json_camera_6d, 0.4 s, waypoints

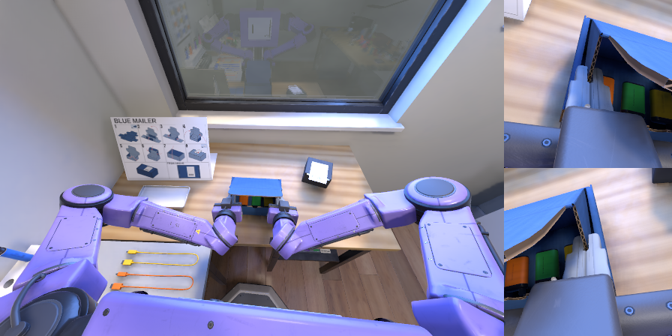R 106 124 655, 5 -36 93, 99 12 -1, 4. L -79 117 662, 4 -36 93, 100 -4 -5, 4. Base. Head 5 50. Camera 683, 0 -64 -77
{"right": {"position": [0.106, 0.124, 0.655], "rotation": [0.109, -0.926, -0.362, 0.993, 0.121, -0.011], "gripper": 0.004}, "left": {"position": [-0.079, 0.117, 0.662], "rotation": [-0.058, -0.933, -0.356, 0.998, -0.041, -0.054], "gripper": 0.004}, "base": [0.000, 0.000, 0.000], "head": [0.088, 0.871]}

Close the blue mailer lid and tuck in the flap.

{"right": {"position": [0.107, 0.126, 0.652], "rotation": [0.109, -0.928, -0.357, 0.993, 0.121, -0.012], "gripper": 0.020}, "left": {"position": [-0.079, 0.118, 0.659], "rotation": [-0.059, -0.933, -0.355, 0.998, -0.043, -0.054], "gripper": 0.020}, "base": [0.000, 0.000, -0.001], "head": [0.087, 0.873]}
